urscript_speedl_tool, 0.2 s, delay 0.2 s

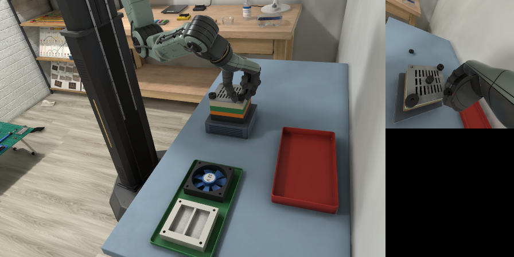R 93 470 779, 0 100 0, 89 0 46, 19, tips 19 37 148, 31 76 150, 8 75 149, -14 52 67. Camera 623, -7 60 80, 99 12 0

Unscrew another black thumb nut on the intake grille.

speedl(in_tool([0.003, -0.002, 0.001, 0.00, -0.01, 1.52]), a=5)
rq_move(201)
set_thumb([0.001, -0.005, 0.002])
set_index([0.000, 0.006, 0.000])
set_middle([0.000, 0.007, 0.001])
set_ring([0.000, 0.000, 0.000])
